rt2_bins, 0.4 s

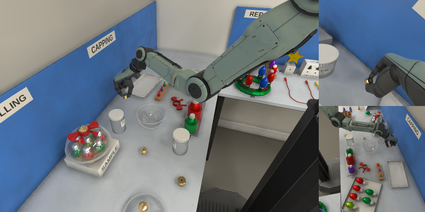R 670 -301 104, 0 0 -100, 100 3 0, 8, tips 21 37 148, 22 74 150, 8 54 76, -14 52 68. Base. Camera 275 452 713, 20 -74 -64, -97 -25 -1

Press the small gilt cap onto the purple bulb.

0 128 128 128 128 128 128 255 128 128 128 128 128 128 128 128 128 128 128 128 128 128 128
